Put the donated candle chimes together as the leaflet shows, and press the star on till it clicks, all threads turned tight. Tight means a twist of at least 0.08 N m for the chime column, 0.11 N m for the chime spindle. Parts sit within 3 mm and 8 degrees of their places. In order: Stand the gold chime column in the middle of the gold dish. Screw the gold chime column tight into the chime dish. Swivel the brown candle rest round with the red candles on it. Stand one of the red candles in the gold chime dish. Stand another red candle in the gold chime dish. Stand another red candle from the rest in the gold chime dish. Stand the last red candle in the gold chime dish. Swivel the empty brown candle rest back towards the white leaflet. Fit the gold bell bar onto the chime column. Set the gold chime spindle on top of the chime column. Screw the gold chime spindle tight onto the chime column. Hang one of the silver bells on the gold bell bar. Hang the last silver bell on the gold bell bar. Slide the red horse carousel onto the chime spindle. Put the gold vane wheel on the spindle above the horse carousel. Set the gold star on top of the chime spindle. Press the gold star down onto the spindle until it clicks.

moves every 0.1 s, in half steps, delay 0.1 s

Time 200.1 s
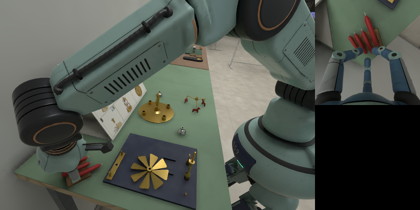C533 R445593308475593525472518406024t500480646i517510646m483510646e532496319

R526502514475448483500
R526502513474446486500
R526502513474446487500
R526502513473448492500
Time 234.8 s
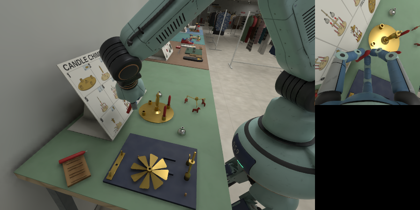C533 R483575375510572568596510475011t500484647i511507645m490505645e541476341

R545498617544532472500
R542506609539530474500
R535526588529524480500t500512494i496491496m500495499
R525544561520516485500
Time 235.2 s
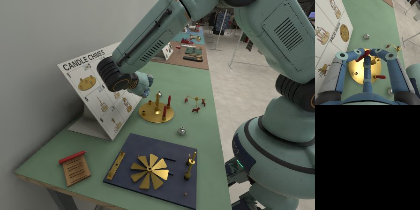C533 R492574400539546580590501456011t500484647i511507645m490505645e531489349

R515548532511508490500
R506540511
R502524502502500500500
hold
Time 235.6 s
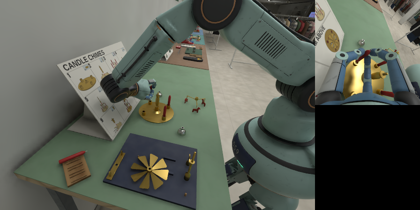C533 R495582406545538580587499451011t500484647i511507645m490505645e527497351

hold
hold
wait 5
R498502500497500496500
R498508500494500487500
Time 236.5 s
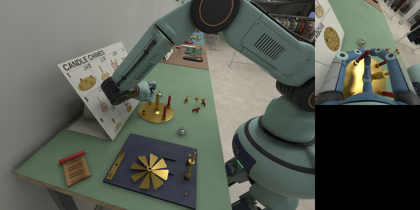C533 R495583406545538581587499451011t500484647i511507645m490505645e526498351

R498510502494500485500
R500508502
hold
R502504500
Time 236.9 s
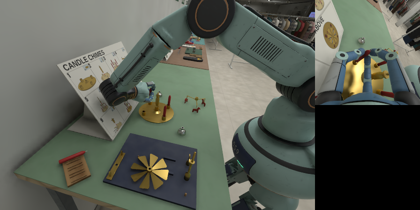C533 R495585406548537579587491451011t500484647i511507645m490505645e525500352

hold
R500504502
R500506502
R500510500
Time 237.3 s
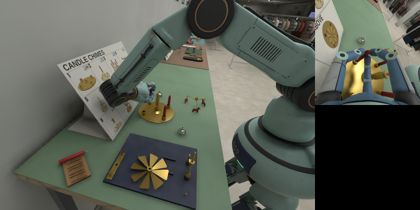C533 R495586406548537579587491451011t500484647i511507645m490505645e525501352

R500510498
R500510500
R500510500
R500510500
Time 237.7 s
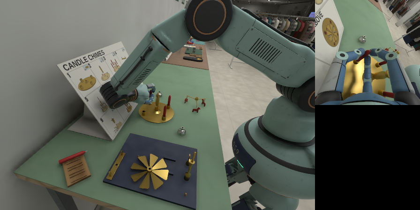C533 R495588406548537579587491451011t500484647i511507645m490505645e524503352

R500510500
R500512500
R500510500
R500500500
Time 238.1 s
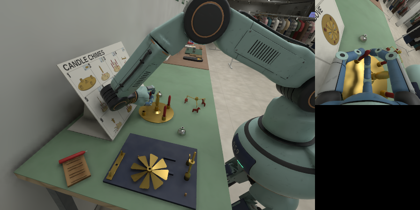C533 R495590406548537579587491451011t500484647i512507645m491506645e524504352

hold
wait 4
Rt500510495i495493497m501496499
Rt500505498i498497499m500498500
Rt500499500i501500500m499500500
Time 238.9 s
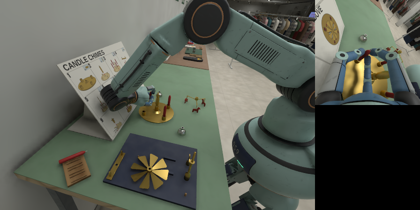C533 R495590406548537579587491451011t500484647i512507646m491506645e524504352

R500498500t500497500i502501500m497501500
Rt500496500i504502500m495502500
Rt500494499i507504500m491505500
Rm492504501
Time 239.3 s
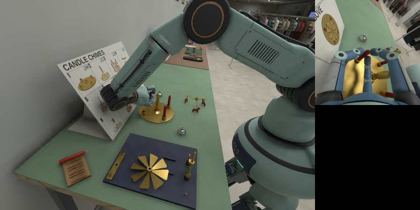C533 R495590406548537579587491451018t500480647i515508646m488507645e524504352

Rt500498500i504502501m494503501
hold
hold
hold
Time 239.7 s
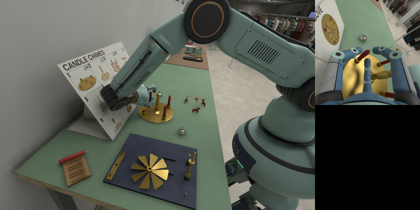C533 R495589406548537579587491451029t500477647i520511647m481511646e524504352

hold
R495484491
R489468479
R481450464501500508500
R473442451502500516500
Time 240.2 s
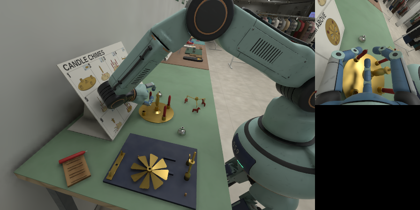C533 R493585403548537579587492451029t500477647i520511647m481511646e525502351

R464448428502500532500
R455464407502500546500
R451474396502502554500
R449482394498504557500
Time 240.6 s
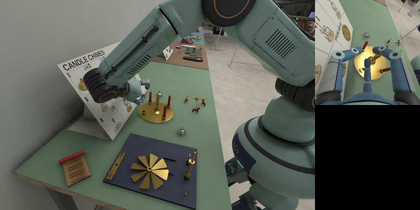C533 R483575383534549580585522451029t500477647i520511647m481511646e530492340

R449486396494506557500
R449488396492508558500
R447488396488512558500
R447490396484514557500
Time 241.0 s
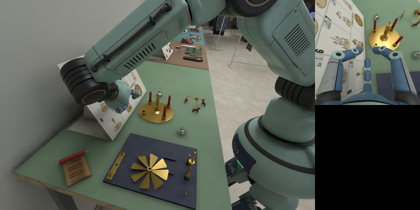C533 R473573364517562577568549446029t500477647i520511647m481511646e533488333

R445492397480518557500
R444494401478520556500
R435500408472526556500
R423510414468532557500
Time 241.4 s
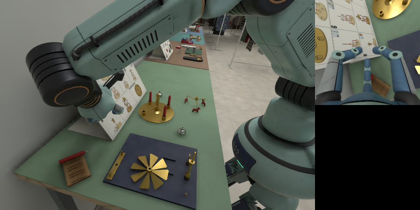C533 R460571341498575566535562430029t500477647i520511647m481511646e535487326

R411522428465538555500
R405530443463542552500
R405538453462544548500
R411544458462546544500
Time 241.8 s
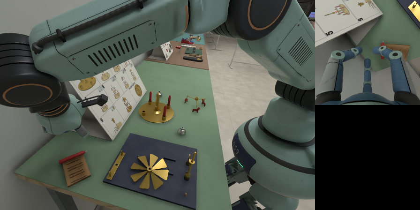C533 R438577324481587546482543412029t500477647i520511647m481511646e529501322

R429552470468538533500
R449556481477526521500
R473552492488514512500
R490540499495504505500
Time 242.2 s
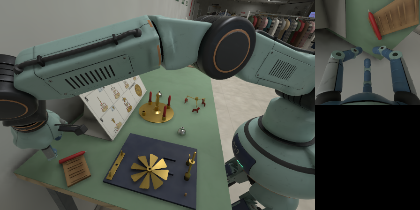C533 R426588319475590536457523413029t500477647i520511647m481511646e523516321

R498522502
hold
R500502500
hold
hold
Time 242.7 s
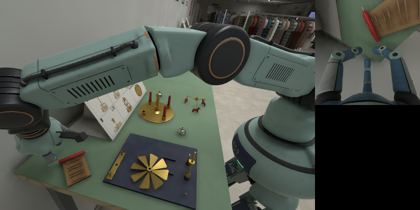C533 R426591319474590535457522412029t500477647i520511647m481511646e523516322

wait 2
R497516496
R497530494
R502532498
R509522505
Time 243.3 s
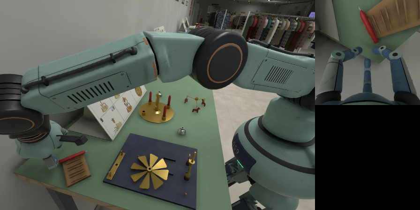C533 R425595318474590535457522412029t500477647i520511647m481511646e522519321

R516510512
R520502515
R518500514
R516500512500502500500
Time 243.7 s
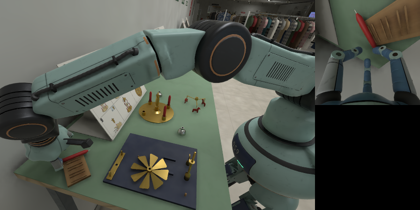C533 R429597321474590535457522412029t500477647i520511647m481511646e524512323

R514498510
R509494507
R505486503
R502478502500498498500t500501499i499500499
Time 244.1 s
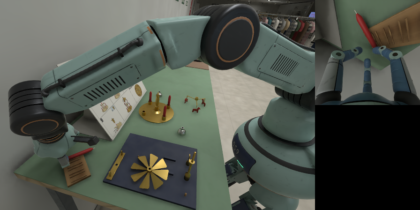C533 R431597322474590535456522413029t500477647i520511647m481511646e525508323

R506478503497488496500t500505498i495497498m504498498
R513486506495476493500t500501500i499500500m499501500
R521494509490460489500t500503499i497498499m503498499
R526500511486448486500t500505498i494496497m506496497
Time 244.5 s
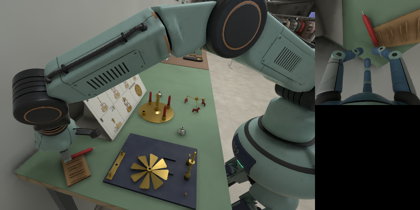C533 R433593323473591531465521409024t500480646i517510645m482510645e527503325

R530502512484442486500t500508497i490494496m510494496
R532504514484438490500t500506498
R532504514485438494500t500495502i506504503m495503503
R532504512485438496500
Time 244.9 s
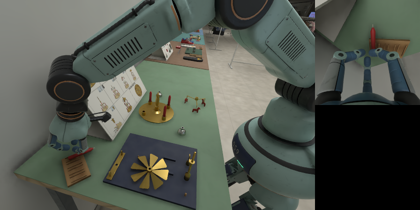C533 R439594325473596510507512401008t500487643i509505642m490506642e531492333

R530502510486442498500t500493503
R526502511486448500500
R519502509488458502500m499501501
R513504506492470503500
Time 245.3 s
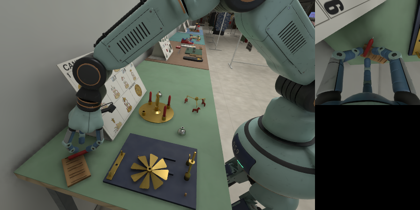C533 R447594327474596487551502414025t500479647i518510646m482510646e534486342

R506502503496484503500
hold
hold
R500500500
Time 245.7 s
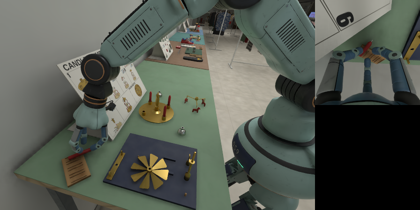C533 R448595327475595482559500419026t500479647i518511646m482510647e534485343

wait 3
R502512500500502498500
R504526501
R502530502500502500500
R500526502
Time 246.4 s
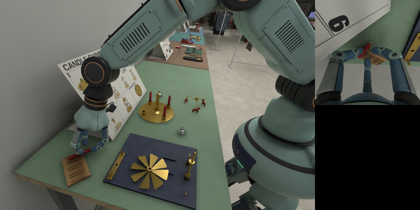C533 R448597327475595482558500419026t500479647i518511646m482510647e533486343

R500516500
Rt500506500i496498500m504497500
R502502500
R500502500t500506500i496498500m505497500
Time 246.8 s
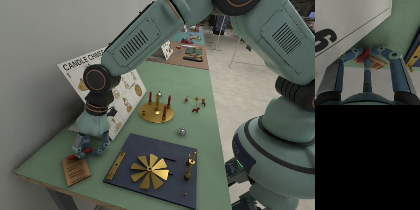C533 R448601327475595482558500418022t500482647i517510646m483509647e532488343

R500502500t500506500i496497500m505498500
R500502500t500501500i500499500m501500500
Rt500504497i496497497m504497497
Rt500507496i491494495m508494495
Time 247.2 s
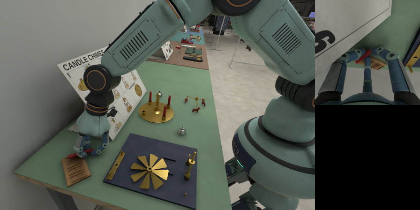C533 R448601327475595482558500418016t500485648i515509647m487508647e532488343

Rt500510495i489493494m510493494
Rt500509496i491494495m508494495
Rm506494497
Ri493494496m504494498
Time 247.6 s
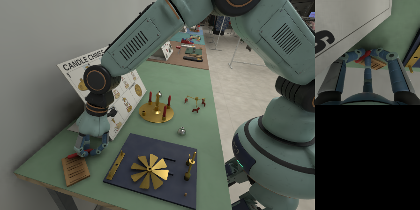C533 R448601327475595482558500418011t500485647i512508645m491507645e532488343

R500498500t500510495
R500488500
R500474500
R502458502504496501500i494493496m504493497
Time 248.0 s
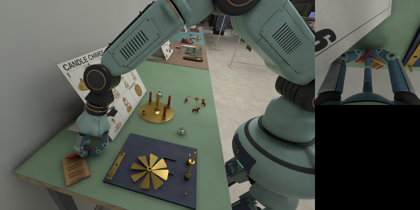C533 R448600327475595482558500418011t500485646i512508645m490507646e533487343

R509446505510488503500
R522446513527472504500
R534452524543458504500
R543460534555450500500
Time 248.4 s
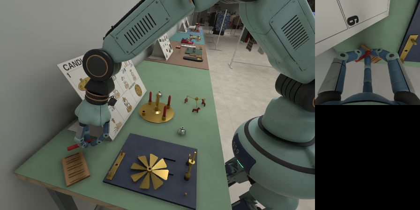C533 R451590329474596489566509425011t500485646i512508645m490507646e537481342

R551466545560446494500
R552472555563450485500t500509496i494492496m503493497
R556476567568456478500
R559478575573470472500
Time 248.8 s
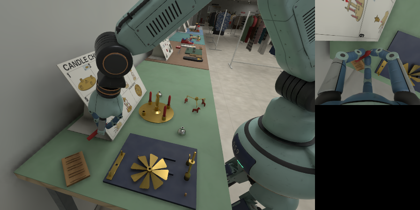C533 R463582341478595524591529469011t500485647i512508645m490506645e546472337

R560478582574484465500
R559478589574500463500
R560480597572512464500t500510495i495492496m502494497
R561484603568522466500
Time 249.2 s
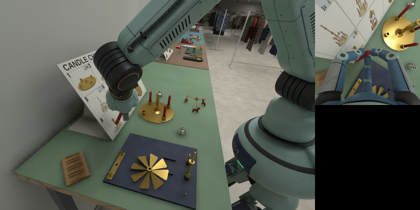C533 R476577361496574567598515490011t500485647i512507645m490506645e542476334

R557494601559526472500
R546518584545522477500
R533538560530516484500i496493497m501494498
R519546532517508490500
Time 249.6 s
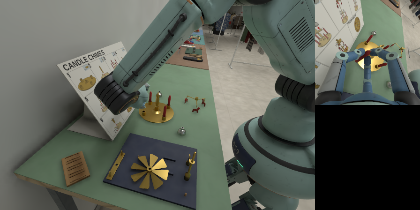C533 R488577381520543588597502477011t500484647i512507645m490506645e532488336

R508540511
R502524502
hold
hold
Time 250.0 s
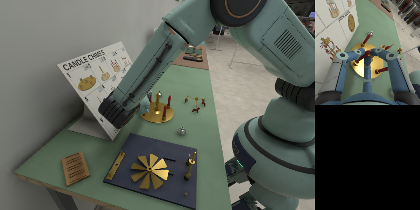C533 R489583383523538589597500475012t500484647i512507645m489506645e530493336

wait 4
Rt501511495i496492497m500494499
hold
hold
R500500500501500492500
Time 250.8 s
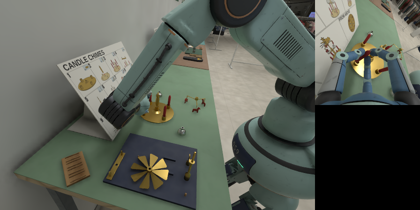C533 R489583383523538589597500475012t500484647i512507645m489506645e530493336

R498500500500500484500
R498502500499502482500
R500502500500502486500
R500500500501500492500
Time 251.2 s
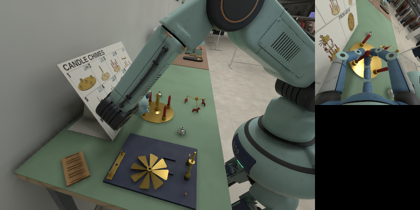C533 R489583383527536589596490475012t500484647i512507645m489506645e528496336

hold
hold
hold
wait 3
R500504500501500496500
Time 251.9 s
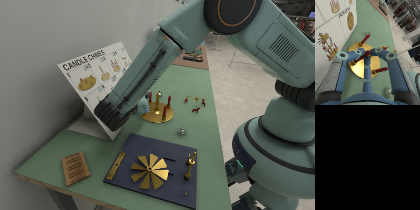C533 R489583383528535589596488475012t500484647i512507645m489506645e528496336

R500508500507500489500
R500510500507500489500
R500508500
R502504500
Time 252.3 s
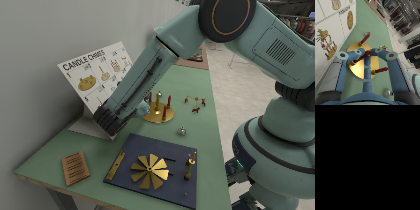C533 R489585383530531590595483474012t500484647i512507645m489506645e526500335

R502502502
R500504502
R500504500
R500500500
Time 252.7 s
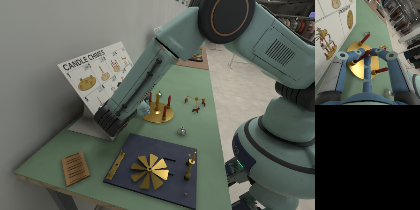C533 R490585383530530590595483474012t500484647i512507646m489506645e526500335

hold
hold
hold
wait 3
R502496500
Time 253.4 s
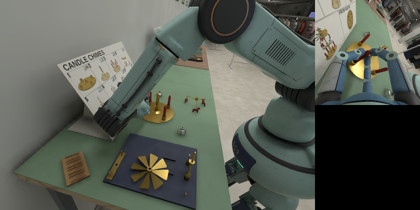C533 R490585384530531590595483474012t500484647i512507646m489506645e526500336

R502492500
R500492500
hold
hold
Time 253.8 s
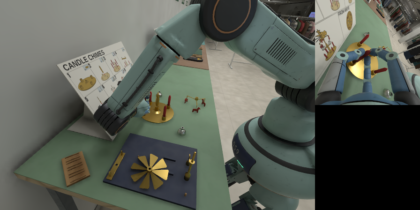C533 R490584384530531590595483474012t500484647i512507645m489505645e526499336

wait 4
R500502500498500502500
R500504500493500509500
R500506502491500511500
R502504502495500507500
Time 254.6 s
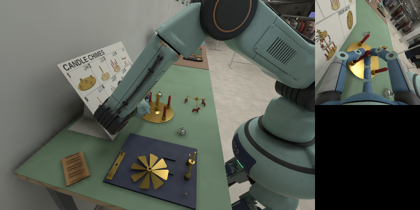C533 R490585384529534589596486475012t500484647i512507645m489505645e527497336

R500504502
hold
R500500500
hold
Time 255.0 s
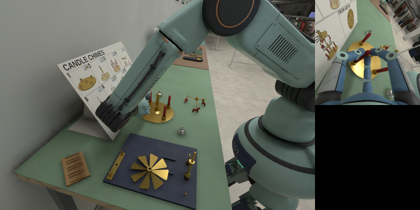C533 R490585384528536589596487475012t500484647i512507646m489506645e527497336

hold
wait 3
R500496500
R500492500
hold
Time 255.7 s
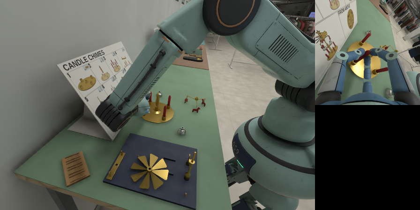C533 R490584384528536589596487475012t500484647i512507645m489505645e528496336

hold
hold
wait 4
R500502500504500497500
R498508498507500493500
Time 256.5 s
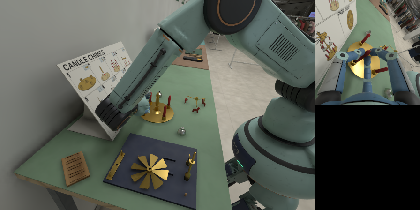C533 R490584384528536589596487475012t500484647i512507645m489505645e528496336

R498510498507500493500
R498506498503500495500
R500504500
R500500500500500500500
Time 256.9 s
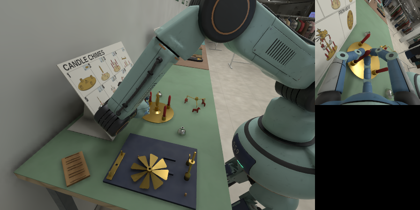C533 R489585383529531590595484474012t500484647i512507646m489505645e526500336

hold
hold
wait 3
R500498500
R500496500
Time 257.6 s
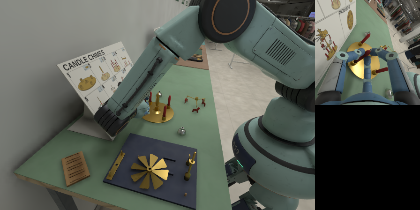C533 R489585384529531590595484474012t500484647i512507646m489505645e526500336

R500496500
hold
hold
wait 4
R500500500498500502500
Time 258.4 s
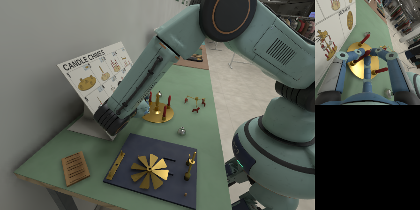C533 R489585384529531590595484474012t500484647i512507646m489505645e526499336

R500500498495500507500
R500500498493500509500
R500502500
hold
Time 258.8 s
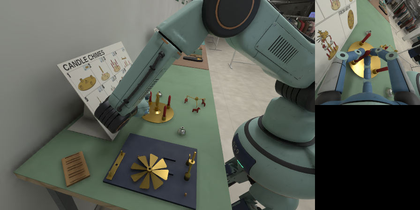C533 R490585383528535589596488475012t500484647i512507646m489505645e527497336

R500504500
R500504500
R500504502
R500506502
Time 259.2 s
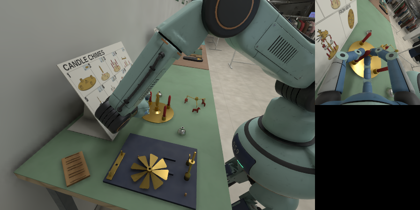C533 R490586383528536589596488475012t500484647i512507646m489505645e527498336

R500508500
R500510498
R500510498
R500512500
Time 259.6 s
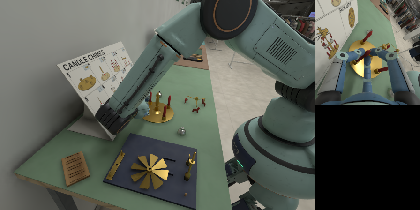C533 R490587383528536589596488475012t500484647i512507646m489505645e527499336

R500512500
R500512500
R500510500
R500508500
